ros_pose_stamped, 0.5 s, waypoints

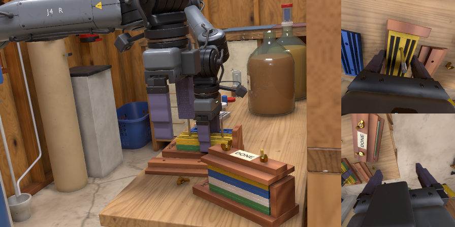R 262 -291 926, 0 0 -100, 0 -100 0, 94. L 209 60 756, 1 0 -100, -3 -100 0, 72. Base. Camera 495 -854 1111, -38 89 -27, 93 36 -10
right_pose: {position: {x: 0.2621, y: -0.2910, z: 0.9264}, orientation: {x: -1.000, y: 0.000, z: 0.000, w: 0.000}}
right_gripper: {position: 0.0940}
left_pose: {position: {x: 0.2089, y: 0.0603, z: 0.7563}, orientation: {x: -1.000, y: 0.014, z: -0.004, w: 0.001}}
left_gripper: {position: 0.0720}
base: {forward: 0.0000, left: 0.0000, turn_left: 0.000}

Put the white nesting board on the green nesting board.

right_pose: {position: {x: 0.2620, y: -0.2911, z: 0.9262}, orientation: {x: -1.000, y: 0.000, z: 0.000, w: 0.000}}
left_pose: {position: {x: 0.2085, y: 0.0609, z: 0.7698}, orientation: {x: -1.000, y: 0.014, z: -0.004, w: 0.001}}
base: {forward: -0.0001, left: 0.0000, turn_left: 0.000}
